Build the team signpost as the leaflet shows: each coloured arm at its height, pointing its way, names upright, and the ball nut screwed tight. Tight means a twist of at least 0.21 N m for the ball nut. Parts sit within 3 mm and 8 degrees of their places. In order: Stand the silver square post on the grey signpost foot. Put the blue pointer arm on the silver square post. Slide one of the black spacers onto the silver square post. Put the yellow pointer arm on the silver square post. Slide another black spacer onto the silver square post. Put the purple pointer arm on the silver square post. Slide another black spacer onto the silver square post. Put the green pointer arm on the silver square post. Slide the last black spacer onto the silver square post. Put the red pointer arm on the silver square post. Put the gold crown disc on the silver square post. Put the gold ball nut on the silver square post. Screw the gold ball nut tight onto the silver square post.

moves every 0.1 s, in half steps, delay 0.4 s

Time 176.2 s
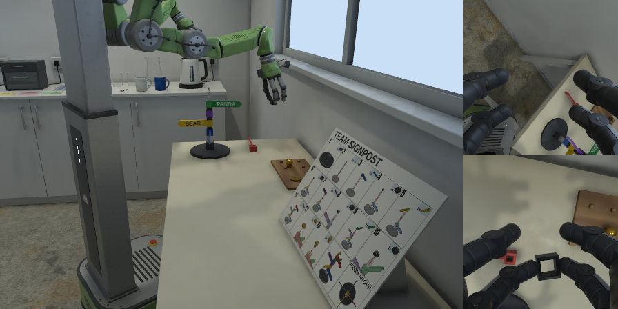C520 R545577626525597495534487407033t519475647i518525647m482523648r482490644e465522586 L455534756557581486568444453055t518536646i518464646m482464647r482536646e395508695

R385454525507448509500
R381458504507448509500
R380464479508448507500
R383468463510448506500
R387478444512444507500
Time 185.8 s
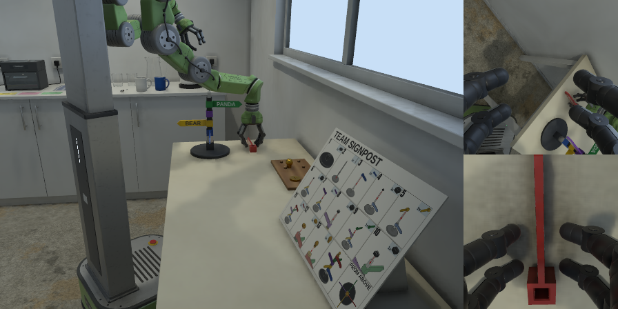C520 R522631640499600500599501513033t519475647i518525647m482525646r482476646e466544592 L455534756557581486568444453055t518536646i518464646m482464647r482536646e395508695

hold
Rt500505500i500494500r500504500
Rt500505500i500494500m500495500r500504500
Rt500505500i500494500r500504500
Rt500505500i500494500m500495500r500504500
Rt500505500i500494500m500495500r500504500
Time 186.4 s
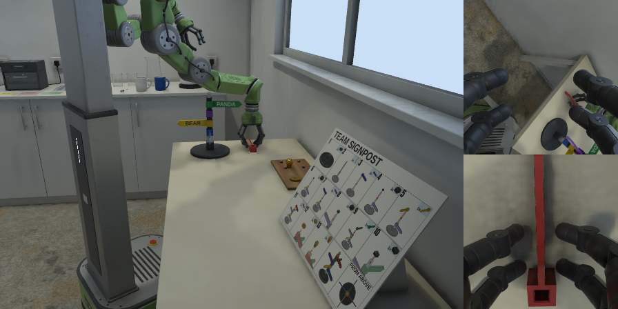C520 R522631640500600500599500513024t519480647i518520647m482521646r482479646e466545592 L455534756557581486568444453055t518536646i518464646m482464647r482536646e395508695

Rt500505500i500494500m500495500r500504500
Rt500505500i500494500m500495500r500504500
Rt500505500i500494499m500495500r500505500
Rt500500499i500499499m500495500r500505500
Rt500500499m500495500r500505500
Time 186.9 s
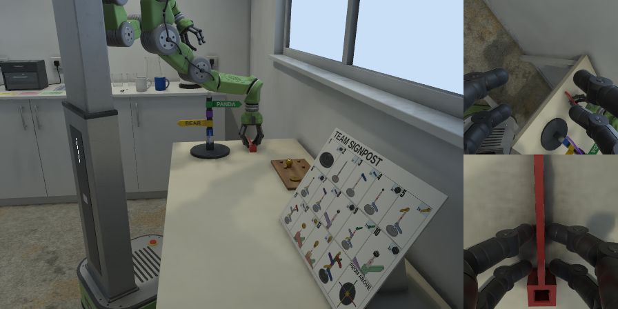C520 R522631640500600500599500513008t519488647i518511647m482514646r482484646e466545592 L455534756557581486568444453055t518536646i518464646m482464647r482536646e395508695

Rm500499500r500505500
Rt500512495i500483492m500486493r500514493
Rt500523488i500468481m500471482r500528482
Rt500529482i500459471m500461471r500538472
R499492497
R499478497m500462473r500536475
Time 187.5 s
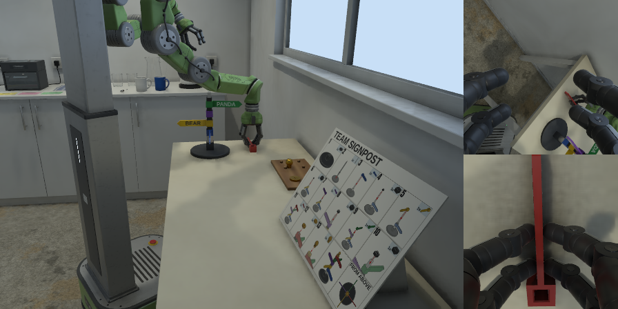C520 R522631640500600500599500513004t519489647i518510647m482509647r482490647e466545592 L455534756557581486568444453055t518536646i518464646m482464647r482536646e395508695

R505460508498494499500i500461472
R513444524494482499500t500527483r500536474
R508426537493470496500
R482412538496462495500
R456402527504462493500
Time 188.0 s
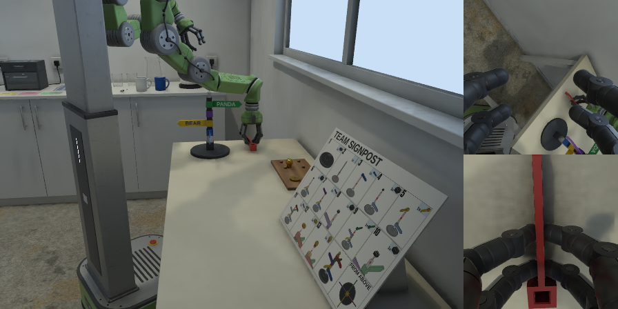C520 R522629640500600500599500513000t519492646i518507646m482507646r482492645e466544592 L455534756557581486568444453055t518536646i518464646m482464647r482536646e395508695

R442396512511464493500
R438394503516468493500
R445390502520470491500
R457390509522470490500
R469388517525470489500e472492472
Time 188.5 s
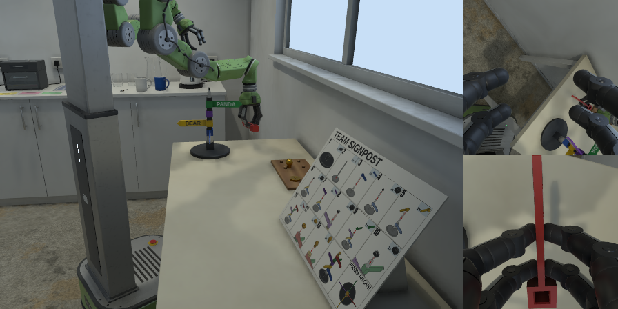C520 R520609648505600499592496539000t519492646i518507646m482507646r482492645e463540593 L455535756557581486568444453055t518536646i518464646m482464647r482536646e395508695

R478396522526472488500e480494479
R485412521524476487500e486494485
R487432518519480488500e492496490
R489454510512486491500e496498495
R493474503508492495500e498502499 Le502498501
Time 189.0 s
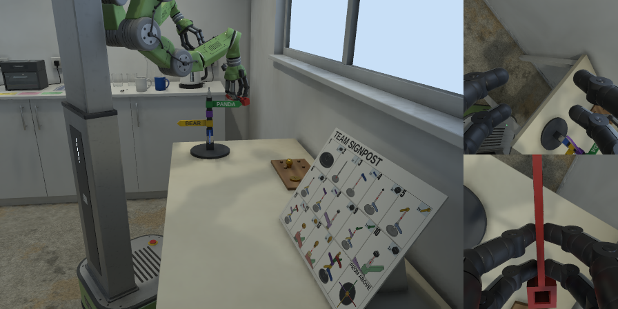C520 R507579651513597520576477561000t519492646i518507646m482507646r482492645e450538582 L454534755557581486568444453055t518536646i518464646m482464647r482536646e395508695

hold
hold
hold
hold
B499497500
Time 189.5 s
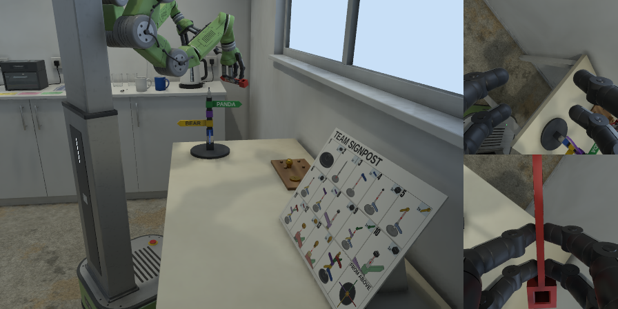C520 R504563656518591537562460568000t519492646i518507646m482507646r482492645e448537579 L454534756557581486568444453055t518536646i518464646m482464647r482536646e395508695

B496490500
B492479500
B488468499
B484458499
B481450499
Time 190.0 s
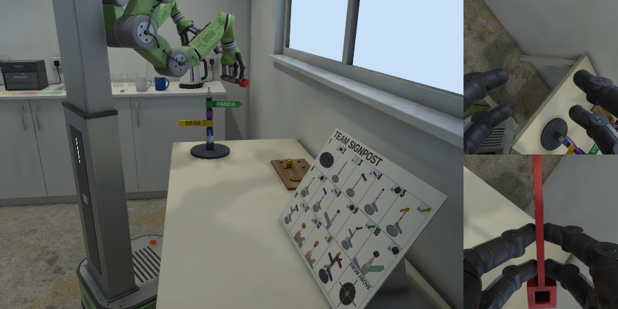C520 R505563656518591537562460568000t519492646i518507646m482507646r482492645e448537579 L455535756557581486568444453055t518536646i518464646m482464647r482536646e395508694

B479443499
B477440499
B477439499
B477439499
B478442499
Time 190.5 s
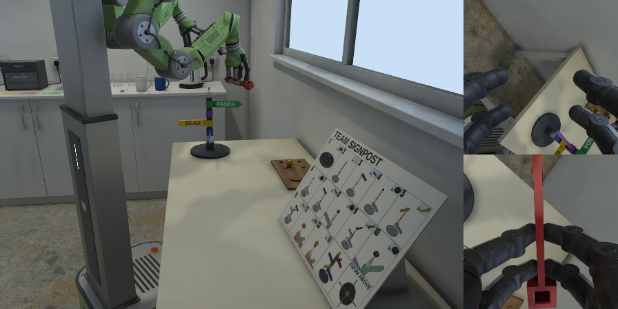C520 R511563637518591537562460567000t519492646i518507646m482507646r482492645e453537559 L461534737557581486568444453055t518536646i518464646m482464647r482536646e401508675

B480447499
R498498499 B483453499
B486462500
B489473500
B493484499
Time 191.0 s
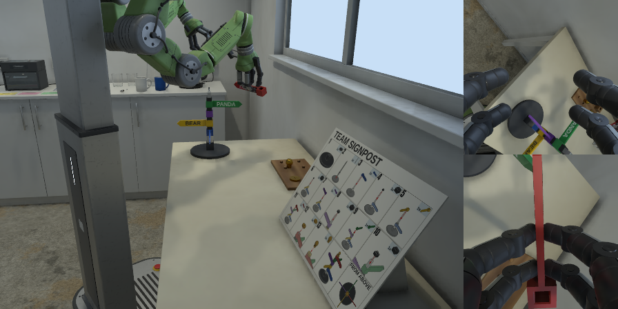C520 R521563604518591537563460567000t519492646i518507646m482507646r482492645e464537527 L472534703557581486568444453055t518536646i518464646m482464647r482536646e412508643

hold
hold
hold
hold
hold
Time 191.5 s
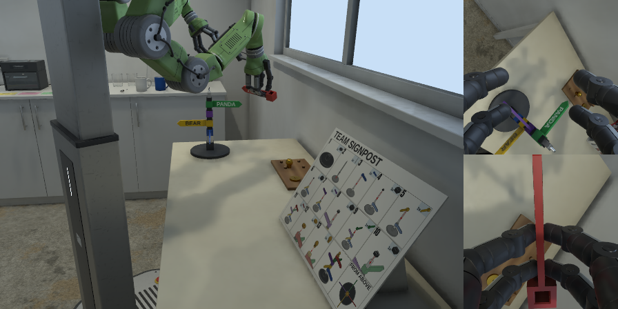C520 R527563584518591538563460567000t519492646i518507646m482507646r482492645e469537508 L478534683557581486568444452055t518536646i518464646m482464647r482536646e418508624

hold
hold
hold
hold
hold
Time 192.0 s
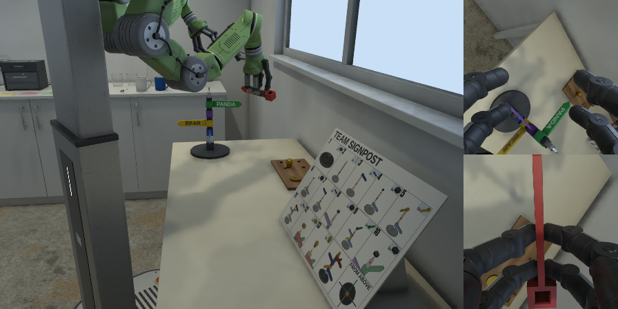C520 R527563586518591537563460567000t519492646i518507646m482507646r482492645e469537508 L478535685557581485568444453055t518536646i518464646m482464647r482536646e418508624

R492498502498492496500
R485496505496482495500
R473492510493466491500
R460488516489450487500
R452486522486440485500
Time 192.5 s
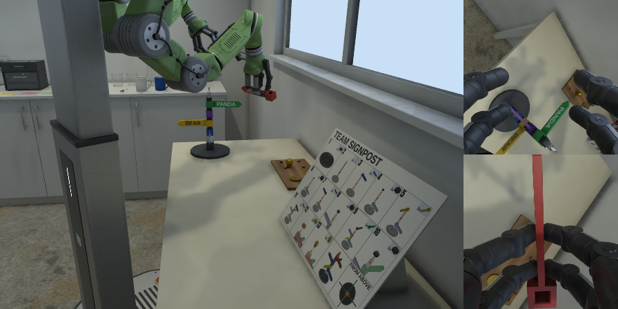C520 R527563585518591537563460567000t519492646i518507646m482507646r482492645e469537508 L478535684557581486568444452055t518536646i518464646m482464647r482536646e418508624

R446484528486436485500
R444482532486434485500
R444482532486432485500
R445484530488432486500
R445486530489432487500
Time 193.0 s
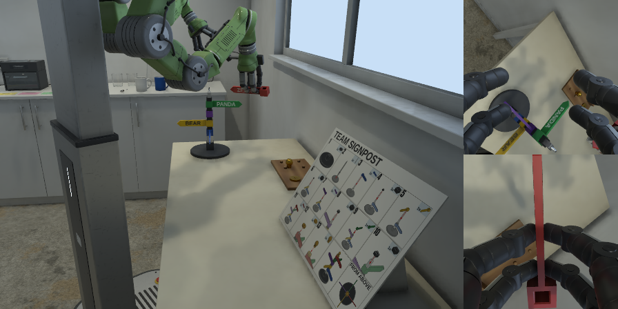C520 R519561589514592535531462587000t519492646i518507646m482507646r482492645e469536510 L478534684557581486568444452055t518536646i518464646m482464647r482536646e418508624

R447488531488432486500
R446490533487434487500
R447492534486434489500e500488547
R448494532486432489500e501488549
R448492532485432491500e497476547
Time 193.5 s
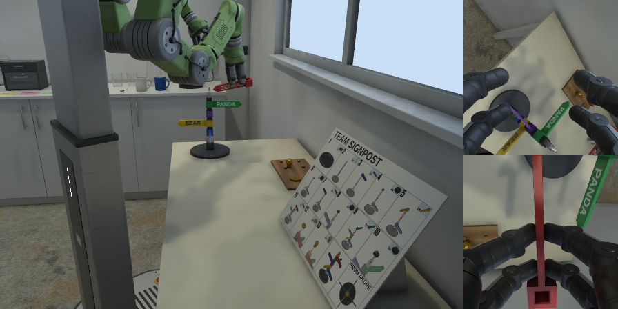C520 R503557598507595530468474591000t519492646i518507646m482507646r482492645e470534517 L478534684557581486568444452055t518536646i518464646m482464647r482536646e418508624

R448492529484434493500
R451496524482434491500
R455500520481434493500
R466504515483442497500
R477510507485452498500
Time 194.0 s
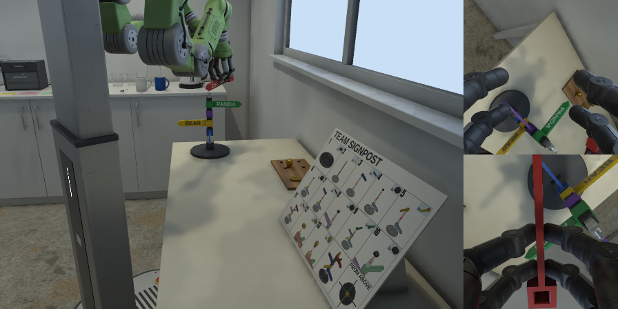C520 R489556608502598519417491555000t519492646i518507646m482507646r482492645e470529529 L478534685557581486568444452055t518536646i518464646m482464647r482536646e418508624

R488512500488468500500t500527484m500462472
R497510498495482501500
R499506497499490502500
R499500497500496500500
hold
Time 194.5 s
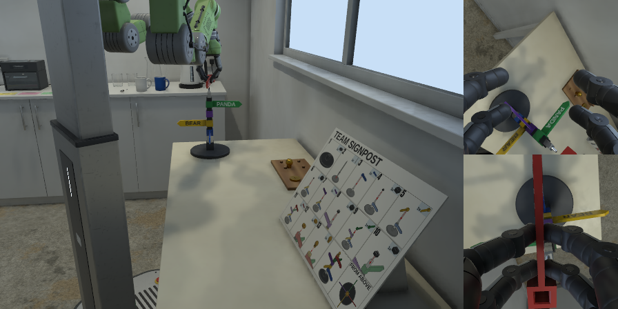C520 R479557613501600503400501503000t519492646i518507646m482507646r482492645e468522540 L478535685557581486568444452055t518536646i518464646m482464647r482536646e418508624

hold
hold
hold
R500498496
R500498493
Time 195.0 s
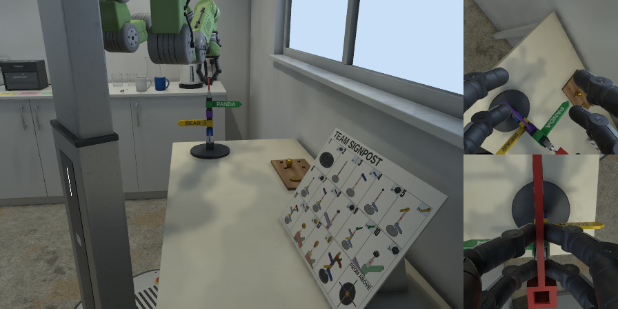C520 R478558613500600499400500494000t519492646i518507646m482507645r482492645e468522541 L478534684557581486568444452055t518536646i518464646m482464647r482536646e418508624

hold
hold
hold
R499504497499500502500
R502512497498500503500
R502518497
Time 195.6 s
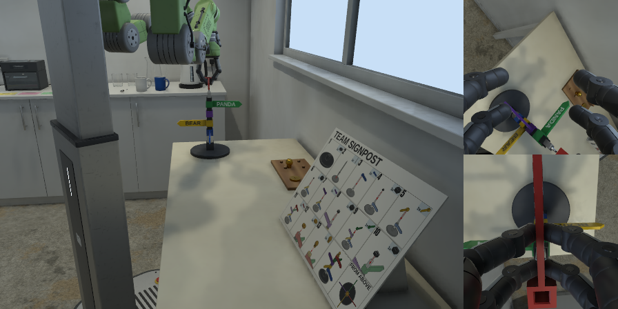C520 R478558613500600500400500494000t519492646i518507646m482507645r482492645e468522541 L478534684557581486568444452055t518536646i518464646m482464647r482536646e418508624

R500520496e500508500
R500520496e498506499
R498518496e500506500
R499518497e499506502
R499516497e500506500
R500518496e500506500
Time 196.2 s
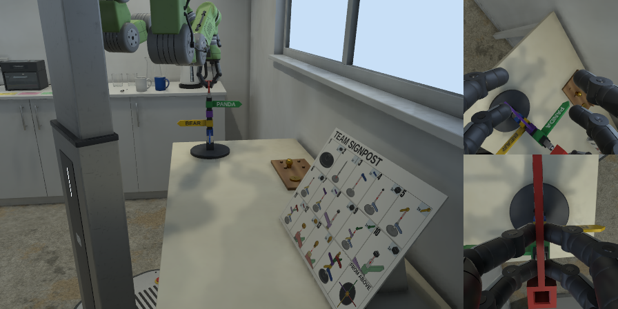C520 R478562613499600498400498494000t519492646i518507646m482507645r482492645e468524541 L478534685557581486568444452055t518536646i518464646m482464647r482536646e418508624

R500520496e501506498
R499522497e501506498
R499520497
R500512496
hold
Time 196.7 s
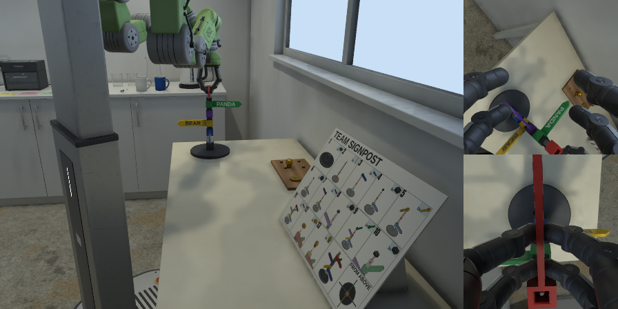C520 R478567613499600498400498494000t519492646i518507646m482507645r482492645e468525540 L478535684557581486568444452055t518536646i518464646m482464647r482536646e418508624

R499498497
hold
Rt500520489i500469481m500469480r500529481
Rt500507497i500488495m500488495r500511495
Rt500499500i500501500m500501500r500500501
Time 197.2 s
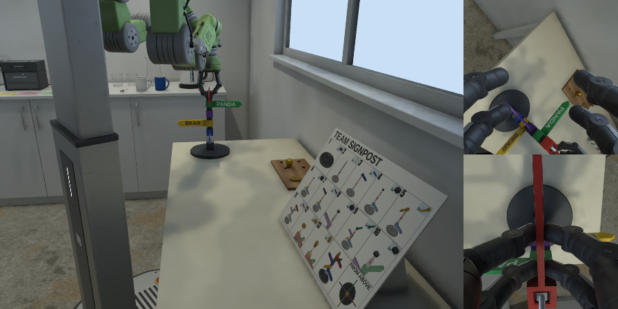C520 R478572612498600499400498494000t519492646i518507646m482507645r482492645e468527539 L478534684557581486568444452055t518536646i518464646m482464647r482536646e418508624

Rt500499500r500499500
Rt500499499i500501499m500501499r500499499
Rt500499499i500501499m500501499r500498499
Rt500495500i500507500m500506500r500495500
Rt500492500i500509500m500508500r500492500
Rt500495501m500506501r500494501
Ri500503501
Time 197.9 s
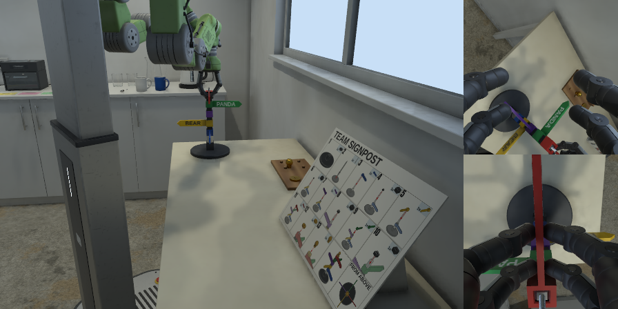C520 R478572613499600499400498494004t519489646i518510646m482510646r482490646e468527539 L478534684557581486568444452055t518536646i518464646m482464647r482536646e418508624

hold
Rm500501500
hold
Rt500499500
hold
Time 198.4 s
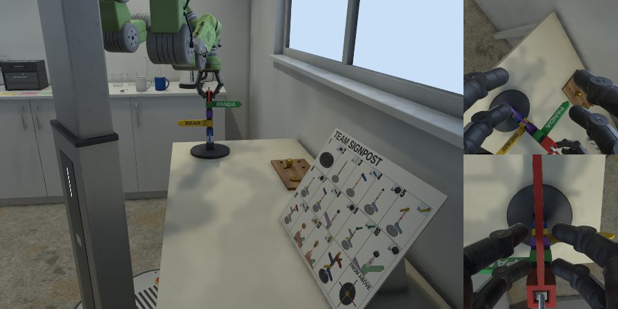C520 R478572613499600499400498494019t519483647i518518647m482517646r482482646e468527539 L478534684557581486568444452055t518536646i518464646m482464647r482536646e418508624

R499496497t500497500i500502499m500503500r500498500
R499482497t500492500i500508499m500508500r500492500
R501466494500504500500t500490500i500510500m500510500r500490500
R513444487507516497500t500493500
R529432475512530496500
R559456456517542494500i500502500e508492447
R586494437521550496500e511516427
R598530433519550500500
R598554437514546499500
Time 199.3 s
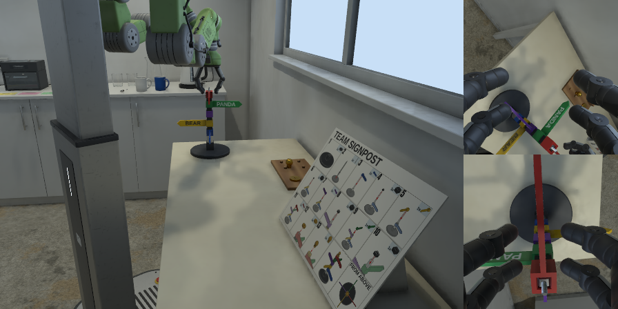C520 R480565612500600500400500499038t519472647i518526647m482527646r482473647e468524538 L478535685557581486568444452055t518536646i518464646m482464647r482536646e418508624

R591570445511542502500
R586578449508540502500
R583582447505540503500
R579584442505540503500
R576582438504540505500
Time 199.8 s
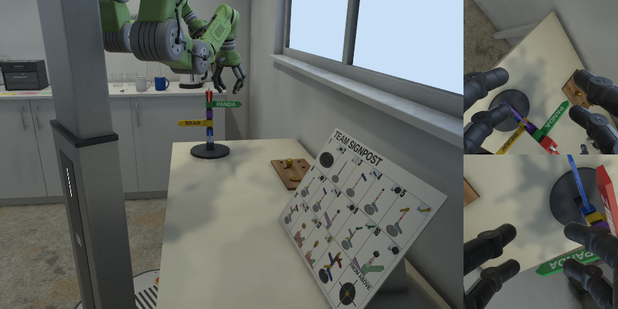C520 R501565598505599516408498540041t519472647i518528647m482528646r482472647e471529521 L478534684557581486568444452055t518536646i518464646m482464647r482536646e418508624

R576580436501540505500
R576576431498540508500
R575572426498542508500
R573568420495542509500
R573562416493542508500
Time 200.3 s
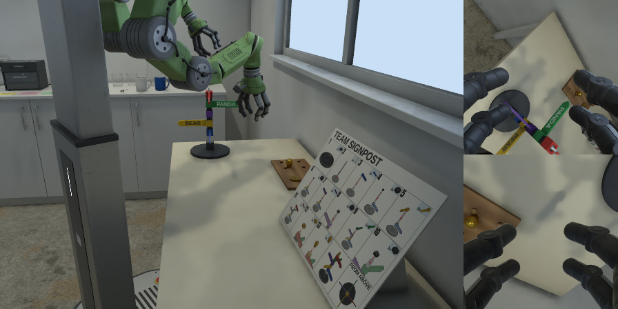C520 R523587584507598519430491571041t519472647i518528647m482528646r482472647e472538512 L478535685557581486568444452055t518536646i518464646m482464647r482536646e418508624

R571558412490546508500
R567554412488548509500
R557550424486546508500
R541546443485544505500
R523534465489532503500
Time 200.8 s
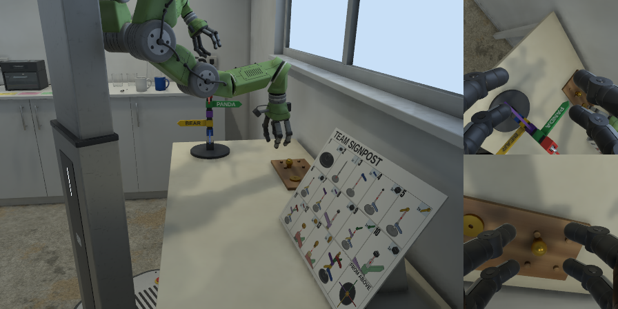C520 R543606564504599513462489592041t519472647i518528647m482528646r482472647e478541510 L478534684557581486568444452055t518536646i518464646m482464647r482536646e418508624

R509522485493520500500
R500512496496510500500
R498504499498504499500
hold
R498500499500500500500
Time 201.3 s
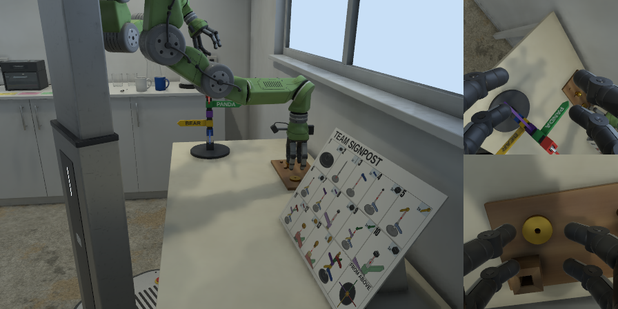C520 R556619546500600502501498600041t519472647i518528647m482528646r482472647e488542512 L478534684557581486568444452055t518536646i518464646m482464647r482536646e418508624

hold
hold
hold
hold
R498498499
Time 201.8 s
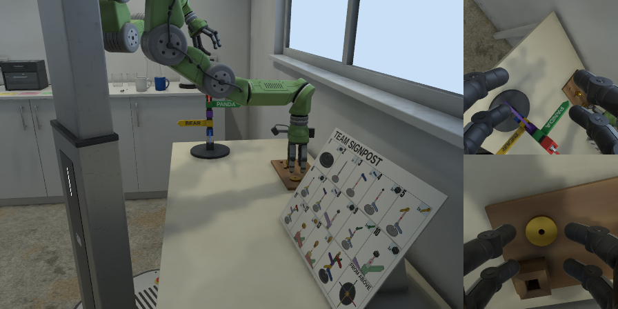C520 R557620546500600500506500600041t519472647i518528647m482528646r482472647e489542512 L478534684557581486568444452055t518536646i518464646m482464647r482536646e418508624

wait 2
R498510499
R498522499
R498532499
R500536500500502500500
R498532499
R499522497
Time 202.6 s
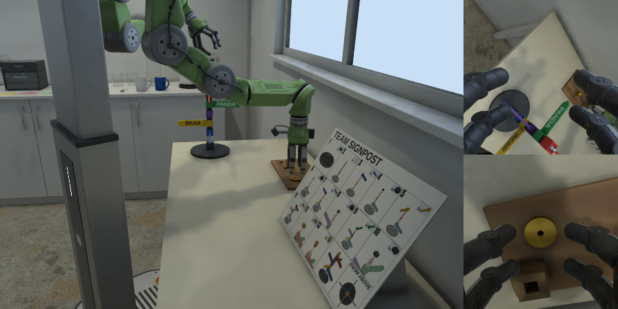C520 R556622546500600500506500600041t519472647i518528647m482528646r482472647e489542513 L478534684557581486568444452055t518536646i518464646m482464647r482536646e418508624

hold
hold
hold
R498500499
Rt500503500i500497500m500498500r500503500
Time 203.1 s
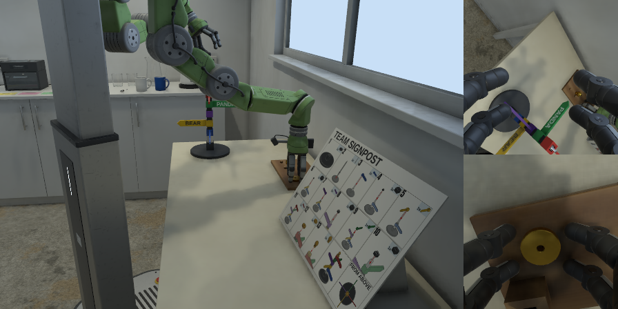C520 R556630546499600499507501600041t519472647i518528647m482528646r482472647e491543514 L478534684557581486568444452055t518536646i518464646m482464647r482536646e418508624

Rt500505500i500495500m500496500r500505500
Rt500505500i500495500m500496500r500505500
R499498497t500505500i500495500m500496500r500505500
Rt500505500i500495500m500496500r500505500
Rt500505500i500495500m500496500r500505500
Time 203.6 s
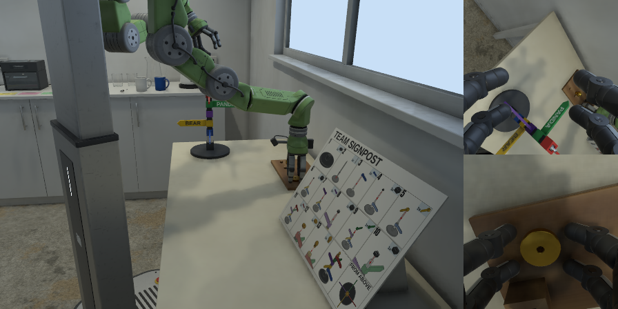C520 R556630546500600500507500600038t519473647i518527647m482528646r482473647e491544513 L478534684557581486568444452055t518536646i518464646m482464647r482536646e418508624

Rt500505500i500495500m500496500r500505500
Rt500505500i500495500m500496500r500505500
Rt500505500i500495500m500496500r500505500
Rt500505500i500495500m500496500r500505500
Rt500500499i500499500m500496501r500500499
